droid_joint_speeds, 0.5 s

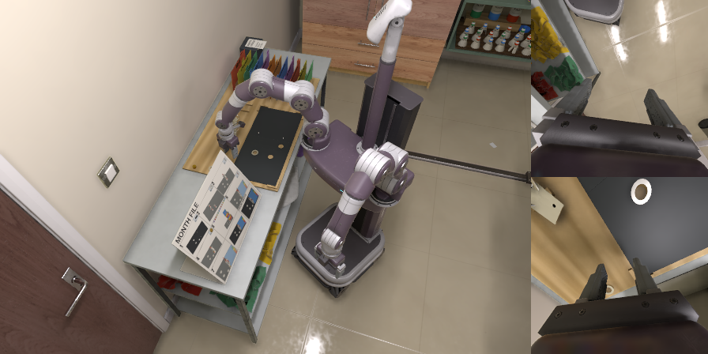R joints 47 22 35 88 -1 34 -57, 327 -478 81, -1 0 -100, -18 98 0, 47. L joints 7 18 24 108 0 30 -7, 404 228 113, 0 0 -100, 0 100 0, 94. Torso joints 685. Base. Camera 885 560 1482, -34 -47 -81, -76 65 -6

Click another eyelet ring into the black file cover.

[-0.18, 0.63, -0.30, -0.69, 0.00, 0.36, 0.18, 0.50, 0.00, -0.01, 0.00, 0.01, 0.00, 0.00, 0.00, 0.00, 0.000, 0.000, 0.000, 0.000]
